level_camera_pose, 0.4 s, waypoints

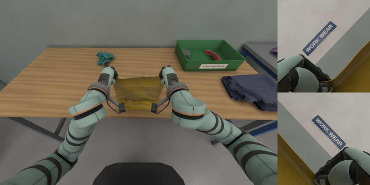R 94 296 323, -7 69 72, -7 -72 69, 0, tips 14 35 105, 17 41 105, 6 40 106. L -98 297 323, 8 70 71, -6 72 -69, 0, tips 13 -34 105, 18 -42 106, 5 -39 105. Base. Head 0 43. Camera 543, 0 78 62, 100 0 0
R523574331493569572493428569000t500500500i500500500m500500500 L476574331508570571494572431000t500500500i500500500m500500500 B500500500 E500500

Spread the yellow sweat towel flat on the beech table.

R524559331493565576494424565000t503527487i498484492m498491495 L476559332507565575494576435000t503473487i497518491m499507496
